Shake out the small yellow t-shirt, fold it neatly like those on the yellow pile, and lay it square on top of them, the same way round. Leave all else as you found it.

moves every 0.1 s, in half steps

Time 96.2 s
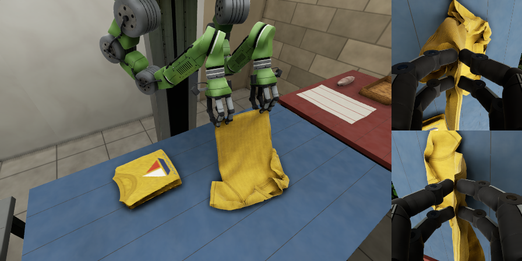C543 R526597368519589460463545581000t518491644i518507643m482507644r482491644e457586419 L569596388519589459537455419000t518509644i518493643m482492644r482507644e540590471

R513438461481496492500 L510440467481496492500
R513438459481496492500 L510440467483496490500
R511440459483496492500 L508440465485496492500
R511442459485496492500 L508440465485496492500
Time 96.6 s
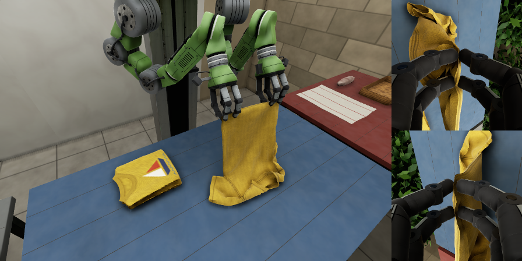C543 R529583359525582449463557574000t518491644i518507643m482507644r482491644e462584417 L572583380525583449537444426000t518509644i518494643m482492644r482507644e542588463

R513442461487496492500 L510442465485496492500
R513442461487498492500 L510442463485496492500
R513444459487498492500e515490490 L510444463487496494500e512490447
R513448459487496494500 L508446465489498495500
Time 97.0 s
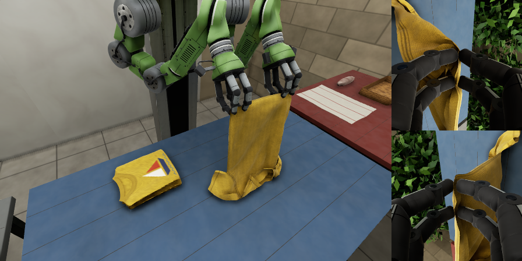C543 R532572351530577443465564568000t518491644i518507643m482507644r482491644e467580413 L574571373530576443536436432000t518509644i518494643m482492644r482508644e544585453

R511448459489496495500 L508448463489498493500
R511448459489498493500 L510450463487498492500
R513454461489498493500 L510454465489498495500
R511456461489498495500 L510454467491498495500r500466477
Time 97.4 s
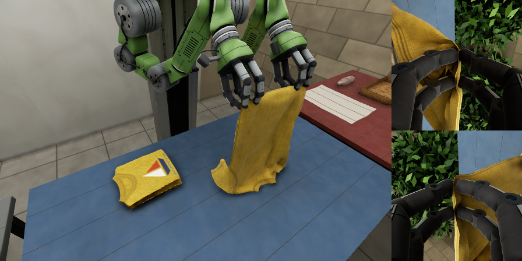C543 R535559340535570437466572561000t518490645i518506643m482507644r482491644e473576408 L577559364534570437534428439000t518509644i518494643m482492644r482508644e546581444

R510456463491498495500 L508456467491496495500
R510458463491498495500 L508458467491496495500
R510462465491496495500 L508462469491498495500
R510464467493498495500 L507464471493498495500
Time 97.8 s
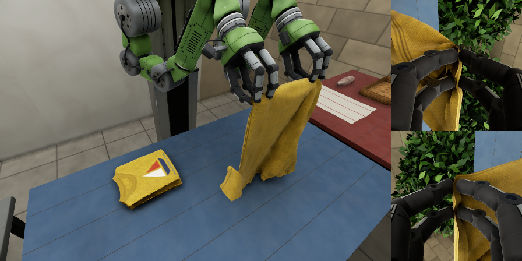C543 R537550332538565434467576556000t518490645i518506643m482507644r482491644e478572402 L579550356538565434532424444000t518509644i518494643m482492644r482508644e547577435

R509466471493498495500 L507468473493498495500
R507472475494498495500 L507472477
R504484486 L502484486496500498500
L500494498
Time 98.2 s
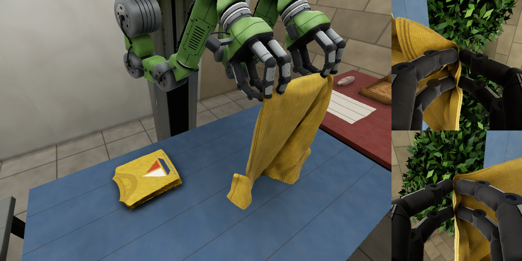C543 R539545327540562433469578554000t518490645i518506643m482507644r482491644e481570398 L580545351540562433531422446000t518509644i518494643m482492644r482508644e548574430

R498500502498500500500
L498500504498500500500
hold
hold
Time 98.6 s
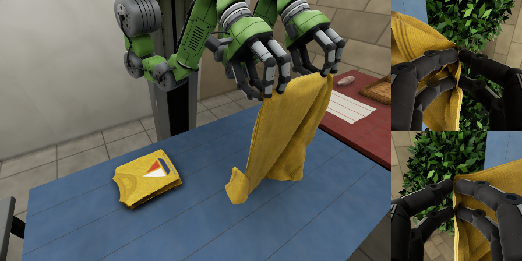C543 R539545327540562432468579553000t518490645i518506643m482507644r482491644e481570398 L580545352540562432531421447000t518509644i518494643m482492644r482508644e547574430

hold
hold
hold
hold
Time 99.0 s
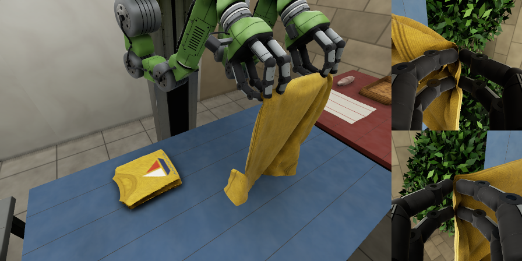C543 R539545327540562432469579553000t518490645i518506643m482507644r482491644e481570398 L580545352540562432531421447000t518509644i518494643m482492644r482508644e547574430

hold
hold
hold
hold
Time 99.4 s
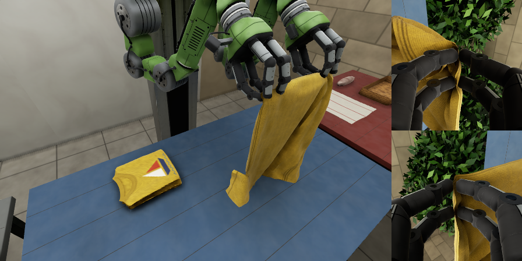C543 R539545327540562432469579553000t518490645i518506643m482507644r482491644e481570398 L580545352540562432531421447000t518509644i518494643m482492644r482508644e547574430

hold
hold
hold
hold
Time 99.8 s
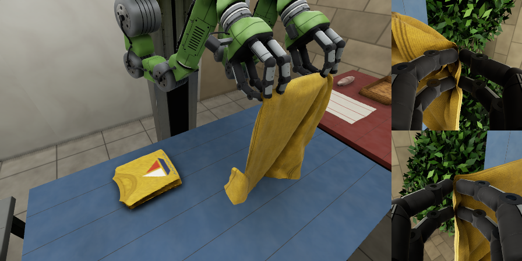C543 R539545327540562432469579553000t518490645i518506643m482507644r482491644e481570398 L580545352540562432531421447000t518509644i518494643m482492644r482508644e547574430

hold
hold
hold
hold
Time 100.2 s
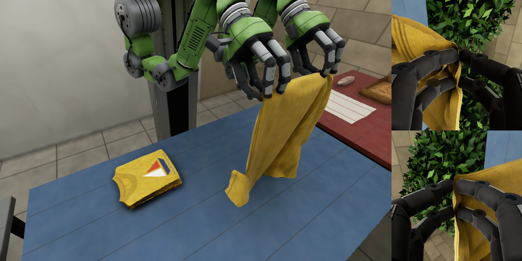C543 R539545327540562432469579553000t518490645i518506643m482507644r482491644e481570398 L580545352540562432531421447000t518509644i518494643m482492644r482508644e547574430

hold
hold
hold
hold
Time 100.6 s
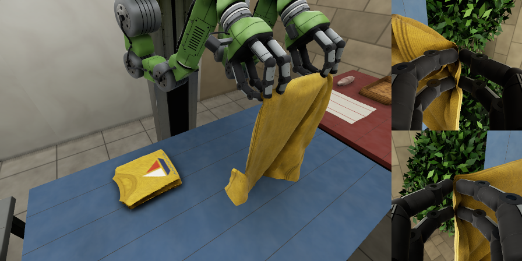C543 R539545327540562432469579553000t518490645i518506643m482507644r482491644e481570398 L580545352540562432531421447000t518509644i518494643m482492644r482508644e547574430

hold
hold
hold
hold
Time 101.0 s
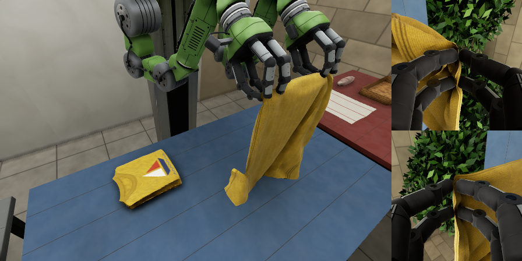C543 R539545327540562432469579553000t518490645i518506643m482507644r482491644e481570398 L580545352540562432531421447000t518509644i518494643m482492644r482508644e547574430

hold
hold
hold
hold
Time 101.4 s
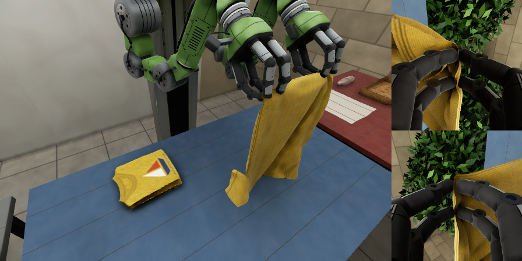C543 R539545327540562432469579553000t518490645i518506643m482507644r482491644e481570398 L580545352540562432531421447000t518509644i518494643m482492644r482508644e547574430

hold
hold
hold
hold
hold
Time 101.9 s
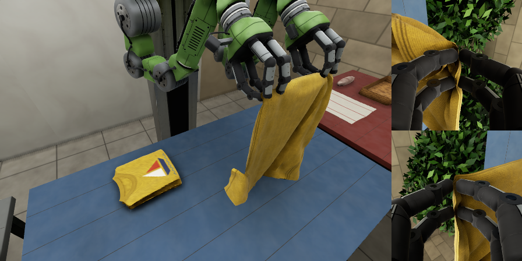C543 R539545327540562432469579553000t518490645i518506643m482507644r482491644e481570398 L580545352540562432531421447000t518509644i518494643m482492644r482508644e547574430

R485524522502500500500 L489524525504500502500
R478532532 L484532534
R508460483491500495500e530502469 L512460483489500493500e502478496
R547374421475500487500 L547374421474500485500
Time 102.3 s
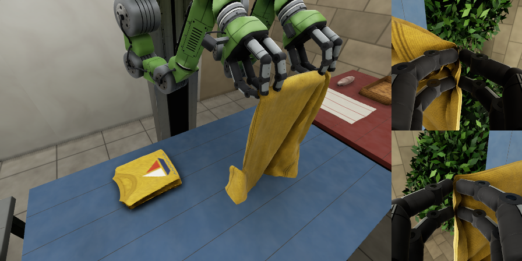C543 R539540326542557429471582549000t518490645i518506643m482507644r482491645e481572398 L581540351542557429529418451000t518509644i518494643m482492644r482508644e547574433

R550382417477500487500 L552382419477500487500
R525452459 L527450461
R480542530506500503500 L482542530506500503500i500533478
R443620594521500512500 L443618592521500512500
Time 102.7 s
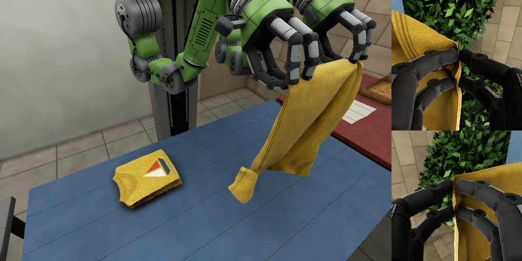C543 R541537322542556428472583548000t518490645i518506643m482507644r482491645e487567391 L583538347542556428528417452000t518509644i518494643m482492644r482508644e549568426

R440630602524500515500 L440628602524500515500
R467574557 L467572557
R510492487500500500500e520498482 L508492487500498500500
R547406423483500490500e566456435 L545410423483498490500
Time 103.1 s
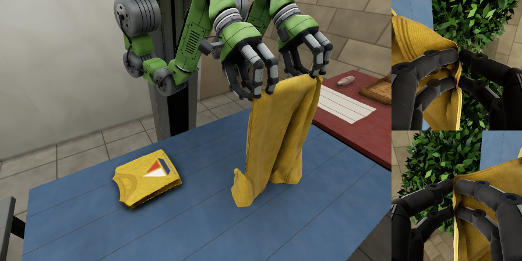C543 R537545329541560431470580552000t518490645i518506643m482507644r482491645e481576399 L579545354541561432531420448000t518509644i518494643m482492644r482508644e546575437

R560364398476500485500 L562364398474500485500
R536406436481500490500 L539404438481500488500
R502480496494500497500 L502478496494500495500
R462574564511500507500 L461574562511500507500
